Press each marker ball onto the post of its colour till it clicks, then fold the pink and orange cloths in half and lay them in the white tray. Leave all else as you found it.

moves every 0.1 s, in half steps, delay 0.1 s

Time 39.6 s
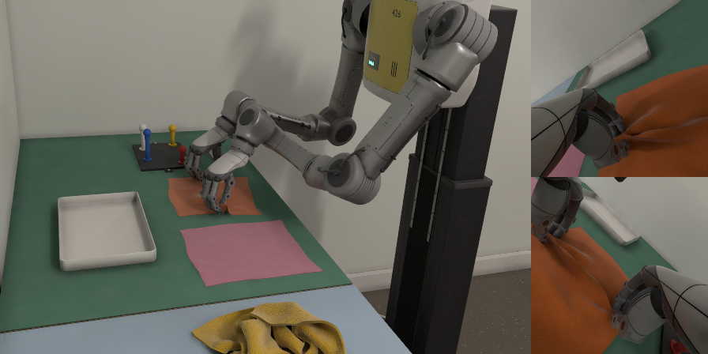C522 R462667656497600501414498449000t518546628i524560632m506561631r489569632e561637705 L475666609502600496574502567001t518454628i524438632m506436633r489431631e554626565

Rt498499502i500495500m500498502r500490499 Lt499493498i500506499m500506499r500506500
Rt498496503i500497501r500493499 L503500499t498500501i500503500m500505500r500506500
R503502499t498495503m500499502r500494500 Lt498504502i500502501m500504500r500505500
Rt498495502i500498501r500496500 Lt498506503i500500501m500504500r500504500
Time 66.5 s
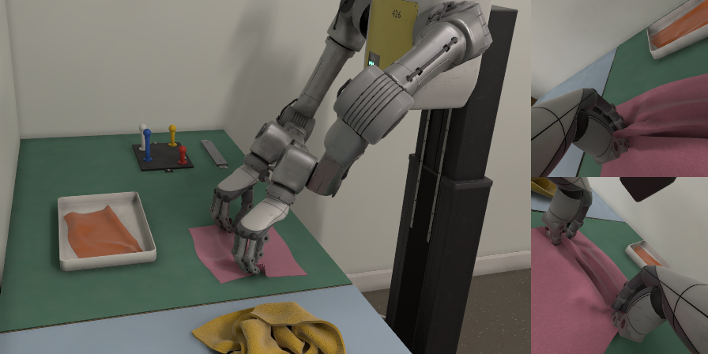C522 R486666578496600501418497443001t518545630i524561633m507564634r489563631e526632678 L499666533501600495569503573009t517460633i524435634m506435634r489439632e546563491

R503496503t498497501i500497500m500497500r500496500 L502496505t499499500i500503500m500501500
Rt499498501i500498500m500499500 L503496503t500498500
Rt499499501m500499500 Lt500498500r500501500
R502496501t499500501m500499500r500499500 Lt500498500i500502500m500502500
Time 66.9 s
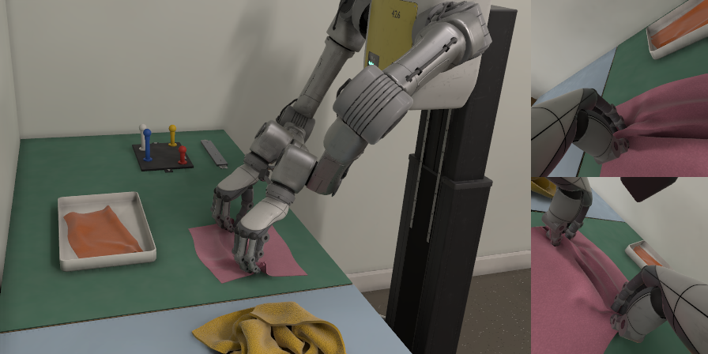C522 R486666578497600501418498443003t517541632i524559634m507561634r489558631e526632678 L499666533501600496569502573006t517459633i524438635m506436635r489439631e546563491

Rt499500500r500499500 Lr500502500
Rt499501500i500499500m500499500 Lt500498500
Rt499501500m500499500r500498500 Li500502500m500502500r500502500
Rt499501500 Lt500498500
Rt499501500i500499500m500499500 Lt500498499i500502499r500502500
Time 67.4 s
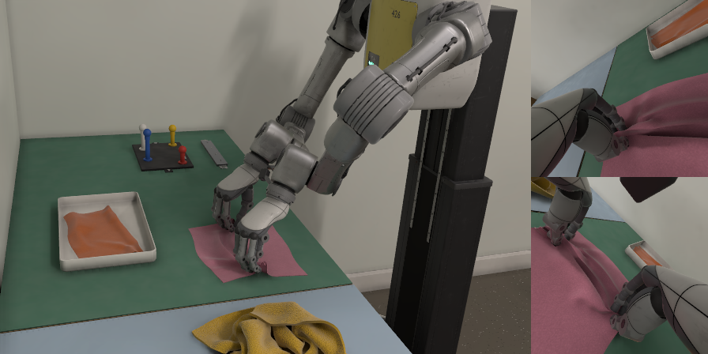C522 R487666578497600501418498443002t517541633i524558634m507560634r489556632e526632678 L499666534502600496569502572002t517457633i525440635m506439635r489442632e547563491

Rt499501500i500498500 Lt500497499i500503499m500502499
Rt499501500m500499500r500499500 L501498503t500497499r500502500
Rm500498500
Rt500502500i500498500 Lt500497499
R501500503r500499500 Lt500497499m500501500
R500500504m500498500r500498500 Lt500497499
Rt500503499i499497499m500497499 Lt500497499
Rt500504499 Lt500497499
